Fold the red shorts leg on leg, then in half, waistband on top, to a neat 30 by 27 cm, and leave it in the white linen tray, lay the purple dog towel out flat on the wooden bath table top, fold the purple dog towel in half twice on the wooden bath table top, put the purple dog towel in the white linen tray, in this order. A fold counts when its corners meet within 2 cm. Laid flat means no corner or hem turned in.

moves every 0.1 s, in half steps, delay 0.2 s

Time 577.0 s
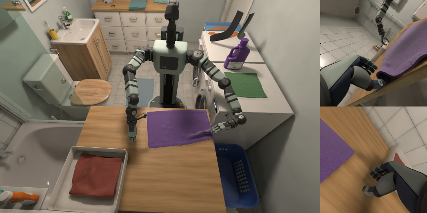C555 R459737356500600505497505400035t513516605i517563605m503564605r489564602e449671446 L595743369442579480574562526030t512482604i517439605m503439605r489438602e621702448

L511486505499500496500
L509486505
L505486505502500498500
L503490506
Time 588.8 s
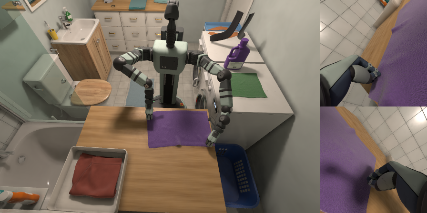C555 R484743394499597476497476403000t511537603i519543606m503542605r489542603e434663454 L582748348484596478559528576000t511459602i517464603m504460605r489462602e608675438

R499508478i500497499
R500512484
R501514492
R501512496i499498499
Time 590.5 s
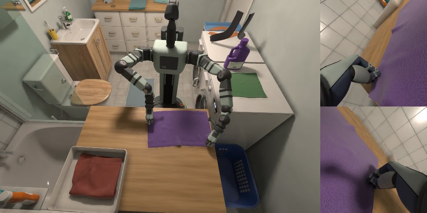C555 R484747388499597475497475403000t512546600i518537604m504541604r489538603e436667452 L582748348484596478559528576000t511459602i517464603m504460605r489462602e608675438

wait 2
L498504502
R497506506
R495506509 L494504503
R493508509 L492504503
R491508511 L490504503
R490506514 L490504503
R490506514 L490504503
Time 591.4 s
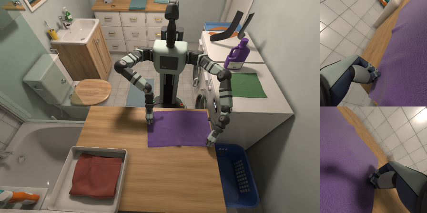C555 R484747389499597475497475403000t512546600i518538604m504541605r489538603e435667452 L581748348484596478559528576000t511459602i517464603m504460605r489462602e608675438

R490508514 L488504504
R492508513 L488504504
R492506513 L490504503
R490506514 L490504503
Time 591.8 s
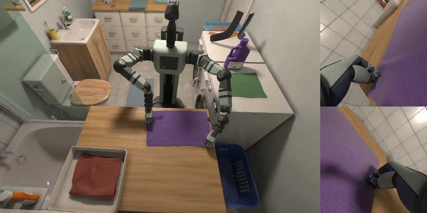C555 R483747391499597475497475403000t512546600i518538604m504541605r489538603e433667453 L580748348484596478559528576000t511459602i517464603m504460605r489462602e608674438

R490508514 L488504504
R490506514 L488504504
R490506514 L490504503
R491506511 L490504503
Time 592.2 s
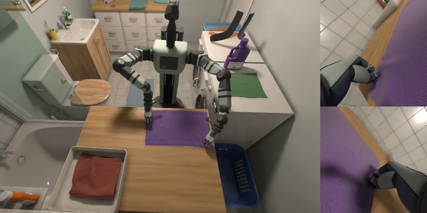C555 R481747393499597475497475403000t512546600i518538604m504541605r489538603e432666454 L578748348484596478559528576000t511459602i517464603m504460605r489462602e607674437

R493506511 L490504503
R493508511
L494504503
hold
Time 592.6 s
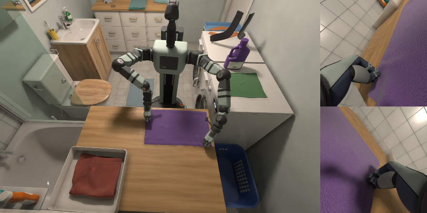C555 R480747394499597475497475403000t512546600i518538604m504541605r489538603e431666455 L577748348484596478559528576000t511459602i517464603m504460605r489462602e606674437

hold
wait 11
R497502505 L497498505
R497496505 L497494505
R497486505 L498486502
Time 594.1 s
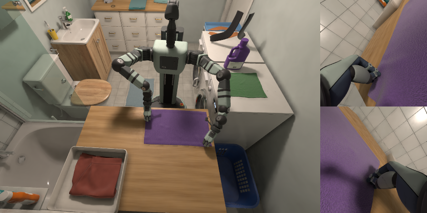C555 R480747395499597475497475403000t512546600i518538604m504541605r489538603e431666455 L577748348484596478559528576000t511459602i517464603m504460605r489462602e606674437

R497476505 L498478502
R497470505 L499472506
R497470507 L501470508
R491472507 L506472511
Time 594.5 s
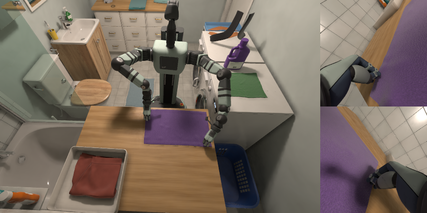C555 R480743395499597476497476403000t512546600i518537604m504541605r489538603e430663456 L576744348484596478559527576000t511459602i517464603m504460605r489462602e607670438

R487474510t507527479i498480487m501489493r500504500 L508474515t504484492i499507496m500505496r500497500
R482474515t505522485i498484489m500491494 L509474519t503488494i500505498m500504498r500496500
R478476517t504516491i499489492m500493496e473496522 L512474525t504478487i500511494m500507496
R476480517t502508497i500495495m500495498 L514476526t503486492i500507497m501505498
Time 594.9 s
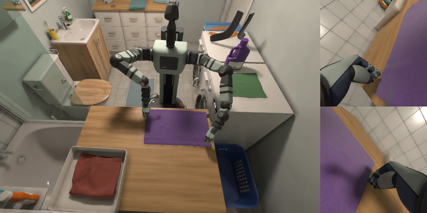C555 R477737397499597476497476403000t512546600i517536602m504541605r489541602e427659460 L578739351484596478559527576000t510459602i518462604m502459605r489460602e609665441

R478484515t500501501i502500499m499498499 L514482524t500499499i501500500m501501500
R482488515t500492504i503504502m501500501 L511486519t500507501i502496501m501499500
R487492510i504504503 L508492515t499507502
R493496507t498492503i502502502 L503496510m501500500
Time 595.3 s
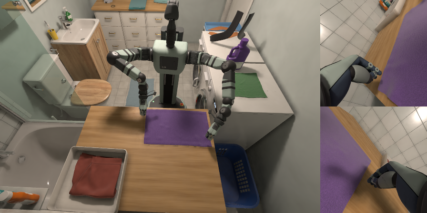C555 R472734400499597476497476403000t511547601i518538602m502542606r489542603e422658465 L581735355484596478559527576000t512457600i521462604m502459605r489458602e613661445

Rt498492503i502502501
Rt497492503 Lt498505502
Rt497492503i501502501 L498498502
Rt497492502 Li501499501
hold
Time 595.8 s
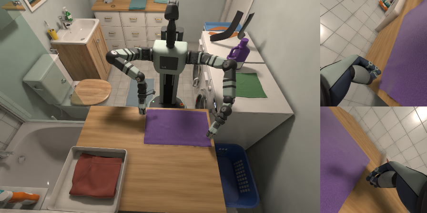C555 R472733401499597476497476403000t512545602i521540604m503541606r489542603e421658465 L582734356484596478559527576000t512458600i520460604m503459605r489458602e614660446

Lt497505501i501499501
hold
Rt497493502
hold
Rt496494502i501501501 Li501498500
Lt497505501
hold
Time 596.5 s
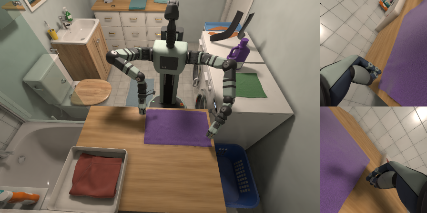C555 R472733401499597476497476403000t512544601i521540604m503541606r489542603e421658465 L582734356484596478559527576000t512459600i521460605m503459605r489458602e614660446

Rt496493502i501502500
Rt496492503i501503501m500501501 Lt496504501
Rt496494502i501502500m500501500
Lt496504501i502496501
Rt496494502
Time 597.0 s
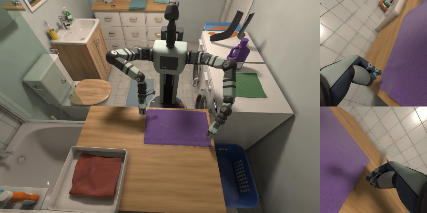C555 R472733401499597476497476403000t512543602i522541605m503541606r489542603e421658465 L582734356484596478559527576000t512460599i521461604m503460605r489458602e614660446

Rt496494501
Lt496505501
hold
Rt496496501i500499500m500499500
Lm500499500
Lt495504501
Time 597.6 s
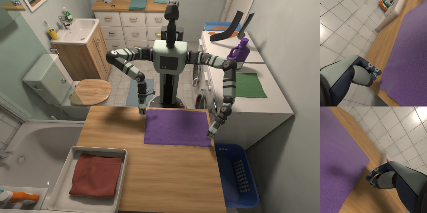C555 R472733401499597476497476403000t512543602i522540604m503541606r489542603e421658465 L582734356484596478559527576000t512460599i521461604m503460604r489458602e614660446

Lm500499500
Ri500501500 Li502496501
hold
Lt495505500
hold
Ri499500500 Lt495505501
hold
Li502495502
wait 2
R500500502498500500500 L499496510498498502500
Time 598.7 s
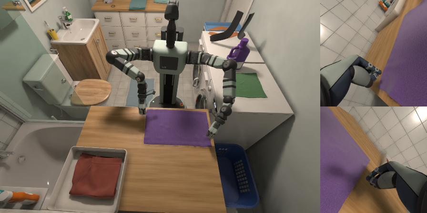C555 R472733401499597476497476403000t512543602i521541604m502541606r489542603e421658465 L582734356484596478559527576000t512461598i522459605m503460604r489458602e614660446

R501500504 L501496520498494502500i501499500
R503498506498500500500 L502496532498488500500i499500500
R503498508496500499500 L502494540498486500500
R505500509496500499500 L501492548496484501500
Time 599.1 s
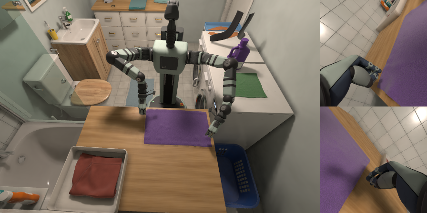C555 R472733401499597475497475403000t512543602i521541604m502541606r489542603e421658465 L582734360484596476554529579000t512461598i522458605m503461604r489458602e616657449

R505502509496500501500 L502496554496480501500
R507502509496500501500 L502496556496480503500i500501500
R507502509496500501500 L502498554496480503500
R508502511496500501500 L502498554496480503500
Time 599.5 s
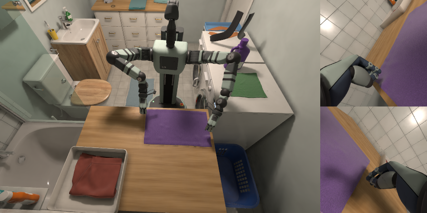C555 R473734402499596472497472404000t512543602i521541604m502541606r489542603e422658465 L583733369486595472544531584000t512461598i521458606m503461604r489458602e620653455

R508502511494500499500t496496501i501500500 L500498557496480501500t495503502
R510502511494500499500 L500498557496480501500
R510502511494500501500 L500498555496480501500
R510502511494500501500 L500502557494476501500t494504501i499501500
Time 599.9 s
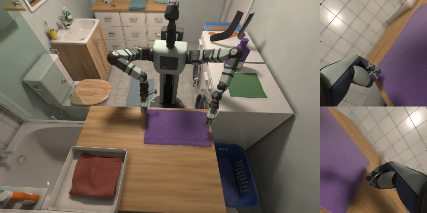C555 R475734404500595468496468405000t512543602i522540604m502541606r489542603e424658463 L583733382490594466528535589000t512461599i522458606m503460604r489458602e626650465

R512504512494500501500 L500504559494474501500e517506518
R512504514494500501500i499500500 L498506559494476501500e514508512
R512504514494500501500 L500510557494474501500
R512508512492500499500 L499512553494474501500
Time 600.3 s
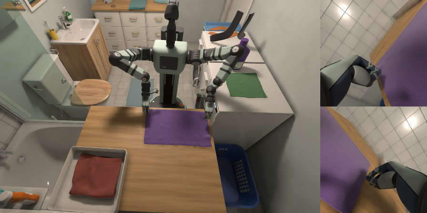C555 R478735406499593464497464407000t512543602i522540604m503540606r489542603e428658460 L584734395496592461511539591000t512461599i521458605m503460604r489458602e629650469

R512510512492500499500 L498514547494476501500
R510514513494500501500 L499520536494484499500t494503501
R510518511494500501500 L500524526
R507518509 L503524518500498500500
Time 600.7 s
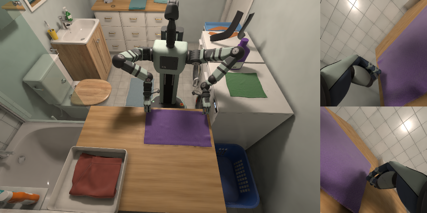C555 R480738408499591459497459409000t512543602i521541604m502541606r489542603e435659455 L583738404502590457495543590000t512461599i521458605m503460604r489458602e631655468

R505516507496500501500 L502518512
R499510506e515504492 L499508506i499501499
hold
hold
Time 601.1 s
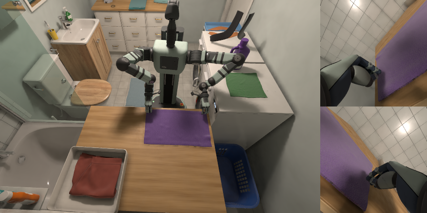C555 R482741409499590457497457410000t512543602i521541604m502540606r489542603e439662452 L584742407503590457494543590000t512461599i521458605m503460604r489458602e637667471

hold
hold
hold
Li501500500
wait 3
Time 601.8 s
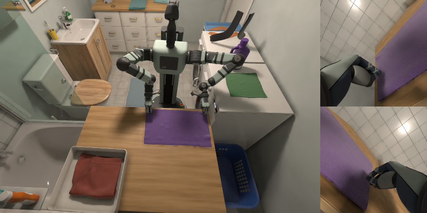C555 R481741409499590457497457410000t512543602i522540604m502540606r489542603e440661452 L584742407503590457494543590000t512461599i521460605m503460604r489458602e638668471

Li500499500
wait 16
Ri501500500 Lt495504501
Rt495496501
hold
hold
Ri499500500
hold
Li501499501
hold
hold
hold
hold
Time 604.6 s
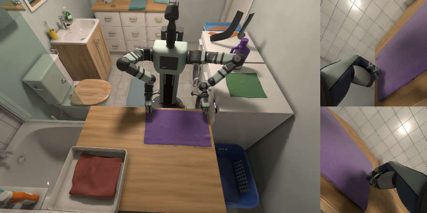C555 R481741409499590457497457410000t512543602i521541604m502541606r489542603e440661452 L584742407503590457494543590000t512461599i522458605m503460604r489458602e638668471

hold
hold
Li499501500
hold
Rt496496501
hold
Lt494503501
hold
hold
Li499502499
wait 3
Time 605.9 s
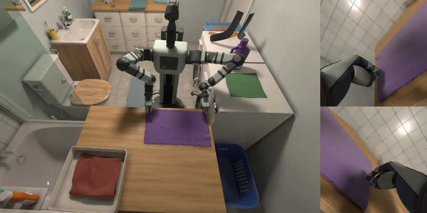C555 R481741409499590457497457410000t512543602i521541604m502540606r489542603e440661452 L584742407503590457494543590000t512461599i521459605m503460604r489458602e638668471

hold
Lt494513502i499499501m500498501
Lt494510503
Lt494510502
Lt496506501
Lt500502501i499500500
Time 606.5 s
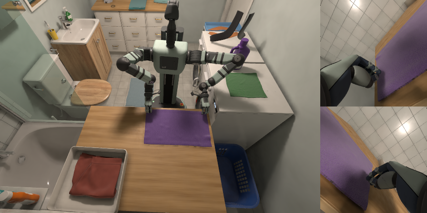C555 R481741409499590457497457410000t512543602i521541604m502540606r489542603e440661452 L584742407503590457494543590000t508469601i520458606m503458605r489458602e638668471

Lt502501501
Lt503500501
Lt503499501
Lt503499501i499501500
Lt502498501
